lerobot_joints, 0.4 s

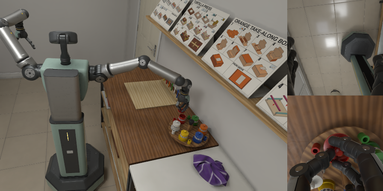R joints 20 123 -137 53 46 57 -167, -125 -862 137, 1 -7 -100, 7 -100 7, 12, tips 0 -8 144, 23 -1 144, 0 21 147, -23 0 145. L joints -18 147 21 87 -84 53 -159, 489 413 319, 0 0 -100, 0 -100 0, 126, tips 0 76 145, 23 -74 147, 0 -74 147, -23 -74 147. Torso joints 684. Base. Camera -1278 -278 1104, 79 -18 -58, -14 -98 12
{"right_j1.pos": 20.3, "right_j2.pos": 122.7, "right_j3.pos": -137.5, "right_j4.pos": 52.8, "right_j5.pos": 45.7, "right_j6.pos": 57.5, "right_j7.pos": -166.7, "right_grip.pos": 9, "right_thumb_x.pos": 0.0, "right_thumb_y.pos": -8.3, "right_thumb_z.pos": 144.4, "right_index_x.pos": 23.0, "right_index_y.pos": -1.2, "right_index_z.pos": 144.3, "right_middle_x.pos": 0.0, "right_middle_y.pos": 21.2, "right_middle_z.pos": 146.9, "right_ring_x.pos": -23.0, "right_ring_y.pos": -0.1, "right_ring_z.pos": 144.7, "left_j1.pos": -18.2, "left_j2.pos": 146.9, "left_j3.pos": 21.1, "left_j4.pos": 87.3, "left_j5.pos": -83.7, "left_j6.pos": 53.3, "left_j7.pos": -158.9, "left_grip.pos": 100, "left_thumb_x.pos": 0.0, "left_thumb_y.pos": 75.7, "left_thumb_z.pos": 144.9, "left_index_x.pos": 23.0, "left_index_y.pos": -74.1, "left_index_z.pos": 146.5, "left_middle_x.pos": 0.0, "left_middle_y.pos": -74.1, "left_middle_z.pos": 146.5, "left_ring_x.pos": -23.0, "left_ring_y.pos": -74.1, "left_ring_z.pos": 146.5, "t1.pos": 684.1, "forward.pos": 0.0, "left.pos": 0.0, "turn_left.pos": 0.0}

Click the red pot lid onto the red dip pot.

{"right_j1.pos": 32.0, "right_j2.pos": 122.6, "right_j3.pos": -144.5, "right_j4.pos": 45.0, "right_j5.pos": 42.9, "right_j6.pos": 63.2, "right_j7.pos": -172.0, "right_grip.pos": 0, "right_thumb_x.pos": 0.0, "right_thumb_y.pos": -1.8, "right_thumb_z.pos": 141.5, "right_index_x.pos": 23.0, "right_index_y.pos": -0.5, "right_index_z.pos": 144.7, "right_middle_x.pos": 0.0, "right_middle_y.pos": 11.3, "right_middle_z.pos": 143.9, "right_ring_x.pos": -23.0, "right_ring_y.pos": -0.3, "right_ring_z.pos": 144.5, "left_j1.pos": -18.3, "left_j2.pos": 146.9, "left_j3.pos": 21.1, "left_j4.pos": 87.2, "left_j5.pos": -83.6, "left_j6.pos": 53.2, "left_j7.pos": -158.9, "left_grip.pos": 100, "left_thumb_x.pos": 0.0, "left_thumb_y.pos": 75.7, "left_thumb_z.pos": 144.9, "left_index_x.pos": 23.0, "left_index_y.pos": -74.1, "left_index_z.pos": 146.5, "left_middle_x.pos": 0.0, "left_middle_y.pos": -74.1, "left_middle_z.pos": 146.5, "left_ring_x.pos": -23.0, "left_ring_y.pos": -74.1, "left_ring_z.pos": 146.5, "t1.pos": 684.1, "forward.pos": 0.0, "left.pos": 0.0, "turn_left.pos": 0.0}
